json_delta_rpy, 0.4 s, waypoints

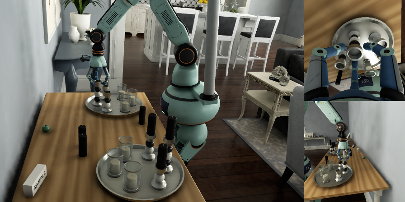R 426 -94 146, -1 0 -100, -83 -56 1, 52, tips 0 -34 146, 30 16 146, -29 18 146. Base. Camera 488 1328 650, -24 -89 -39, -97 22 9

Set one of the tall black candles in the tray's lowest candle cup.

{"arm": {"position": {"x": -0.1, "y": 0.0, "z": 13.0}, "grip": 0.39, "thumb": {"thumb_x": 0.0, "thumb_y": -1.5, "thumb_z": 0.0}, "index": {"index_x": 1.0, "index_y": 1.4, "index_z": -0.1}, "middle": {"middle_x": -1.9, "middle_y": 0.1, "middle_z": -0.1}}, "base": {"forward": -0.2, "left": 0.2, "turn_left": 0.0}}
